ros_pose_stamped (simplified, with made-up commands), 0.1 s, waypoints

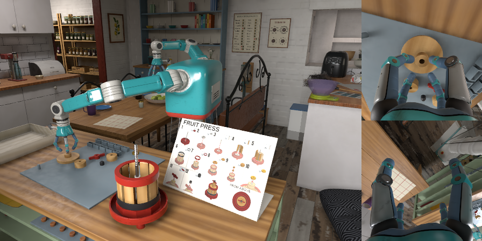R 394 -281 319, 0 0 -100, 0 100 0, 126, tips 0 -73 123, 72 0 123, 0 72 123, -72 0 123. L 490 584 70, 0 0 -100, 72 -69 0, 43, tips 0 28 123, 29 0 123, 0 -28 123, -28 0 123. Base. Camera -506 1546 632, 35 -88 -31, -93 -36 0
right_pose: {position: {x: 0.3937, y: -0.2809, z: 0.3191}, orientation: {x: 0.000, y: -1.000, z: 0.000, w: 0.001}}
right_gripper: {position: 0.1261}
right_thumb: {thumb_x: 0.0000, thumb_y: -0.0726, thumb_z: 0.1232}
right_index: {index_x: 0.0724, index_y: 0.0000, index_z: 0.1233}
right_middle: {middle_x: 0.0000, middle_y: 0.0724, middle_z: 0.1233}
right_ring: {ring_x: -0.0724, ring_y: 0.0000, ring_z: 0.1233}
left_pose: {position: {x: 0.4899, y: 0.5841, z: 0.0699}, orientation: {x: -0.919, y: -0.394, z: 0.001, w: 0.001}}
left_gripper: {position: 0.0430}
left_thumb: {thumb_x: 0.0000, thumb_y: 0.0281, thumb_z: 0.1226}
left_index: {index_x: 0.0287, index_y: 0.0000, index_z: 0.1229}
left_middle: {middle_x: 0.0000, middle_y: -0.0283, middle_z: 0.1229}
left_ring: {ring_x: -0.0282, ring_y: 0.0000, ring_z: 0.1231}
base: {forward: 0.0000, left: 0.0000, turn_left: 0.000}

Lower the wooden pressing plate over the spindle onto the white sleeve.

right_pose: {position: {x: 0.3942, y: -0.2806, z: 0.3190}, orientation: {x: 0.000, y: -1.000, z: 0.000, w: 0.000}}
left_pose: {position: {x: 0.4903, y: 0.5843, z: 0.0653}, orientation: {x: -0.916, y: -0.401, z: -0.002, w: 0.000}}
left_gripper: {position: 0.0438}
left_thumb: {thumb_x: 0.0000, thumb_y: 0.0285, thumb_z: 0.1225}
left_index: {index_x: 0.0281, index_y: 0.0000, index_z: 0.1229}
left_middle: {middle_x: 0.0000, middle_y: -0.0290, middle_z: 0.1231}
left_ring: {ring_x: -0.0289, ring_y: 0.0000, ring_z: 0.1233}
base: {forward: 0.0001, left: 0.0000, turn_left: 0.000}
